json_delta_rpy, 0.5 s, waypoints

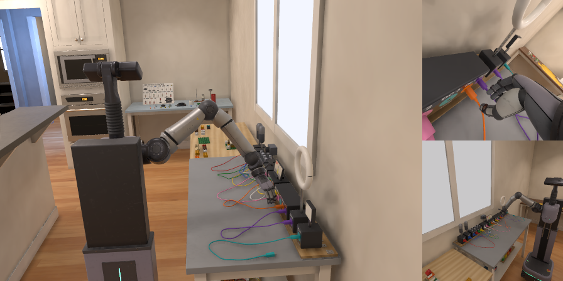R 53 -642 888, 4 -22 -98, -98 -22 1, 21, tips 13 22 104, 17 57 106, 3 56 105, -10 56 102. Base. Camera -1286 -337 1582, 96 -4 -29, -5 -100 -4

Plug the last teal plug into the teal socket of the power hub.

{"arm": {"position": {"x": -0.5, "y": 0.0, "z": 0.0}, "rotation": {"roll": -0.1, "pitch": 0.0, "yaw": 0.0}, "grip": 0.27, "thumb": {"thumb_x": -0.1, "thumb_y": -0.2, "thumb_z": 0.0}, "index": {"index_x": 0.0, "index_y": -0.1, "index_z": 0.0}, "middle": {"middle_x": 0.0, "middle_y": 0.1, "middle_z": 0.0}, "ring": {"ring_x": 0.0, "ring_y": 0.1, "ring_z": 0.0}}, "base": {"forward": -65.7, "left": -0.1, "turn_left": 0.1}}
